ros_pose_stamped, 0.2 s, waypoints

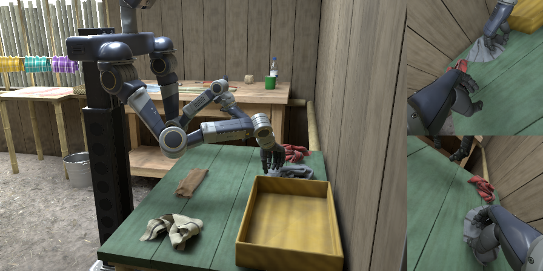R 587 -34 43, 1 3 -100, 29 96 3, 33, tips 14 22 124, 22 70 126, 4 71 126, -13 70 122, -28 71 110. L 444 141 102, -8 -6 -100, -99 11 7, 28, tips 15 -25 124, 21 -68 125, 4 -68 125, -13 -69 122, -28 -71 109. Base. Camera 684 -1299 580, -26 92 -30, 96 26 -2
right_pose: {position: {x: 0.5870, y: -0.0337, z: 0.0428}, orientation: {x: 0.147, y: 0.989, z: 0.016, w: 0.002}}
right_gripper: {position: 0.0327}
right_thumb: {thumb_x: 0.0139, thumb_y: 0.0225, thumb_z: 0.1241}
right_index: {index_x: 0.0219, index_y: 0.0697, index_z: 0.1256}
right_middle: {middle_x: 0.0040, middle_y: 0.0706, middle_z: 0.1261}
right_ring: {ring_x: -0.0126, ring_y: 0.0705, ring_z: 0.1219}
right_little: {little_x: -0.0279, little_y: 0.0707, little_z: 0.1098}
left_pose: {position: {x: 0.4435, y: 0.1408, z: 0.1023}, orientation: {x: 0.667, y: -0.743, z: -0.005, w: 0.050}}
left_gripper: {position: 0.0279}
left_thumb: {thumb_x: 0.0149, thumb_y: -0.0254, thumb_z: 0.1242}
left_index: {index_x: 0.0209, index_y: -0.0684, index_z: 0.1253}
left_middle: {middle_x: 0.0039, middle_y: -0.0682, middle_z: 0.1255}
left_ring: {ring_x: -0.0127, ring_y: -0.0688, ring_z: 0.1216}
left_little: {little_x: -0.0279, little_y: -0.0711, little_z: 0.1092}
base: {forward: 0.0000, left: 0.0000, turn_left: 0.000}

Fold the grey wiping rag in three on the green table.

right_pose: {position: {x: 0.5913, y: -0.0305, z: 0.0361}, orientation: {x: 0.190, y: 0.982, z: 0.018, w: 0.003}}
right_gripper: {position: 0.0366}
right_thumb: {thumb_x: 0.0150, thumb_y: 0.0209, thumb_z: 0.1241}
right_index: {index_x: 0.0211, index_y: 0.0729, index_z: 0.1254}
right_middle: {middle_x: 0.0040, middle_y: 0.0715, middle_z: 0.1254}
right_ring: {ring_x: -0.0126, ring_y: 0.0721, ring_z: 0.1218}
right_little: {little_x: -0.0280, little_y: 0.0737, little_z: 0.1095}
left_pose: {position: {x: 0.4433, y: 0.1408, z: 0.1023}, orientation: {x: 0.667, y: -0.743, z: -0.005, w: 0.050}}
left_gripper: {position: 0.0276}
left_thumb: {thumb_x: 0.0151, thumb_y: -0.0257, thumb_z: 0.1249}
left_index: {index_x: 0.0208, index_y: -0.0685, index_z: 0.1253}
left_middle: {middle_x: 0.0039, middle_y: -0.0678, middle_z: 0.1254}
left_ring: {ring_x: -0.0127, ring_y: -0.0689, ring_z: 0.1216}
left_little: {little_x: -0.0278, little_y: -0.0709, little_z: 0.1087}
base: {forward: -0.0001, left: -0.0002, turn_left: 0.000}
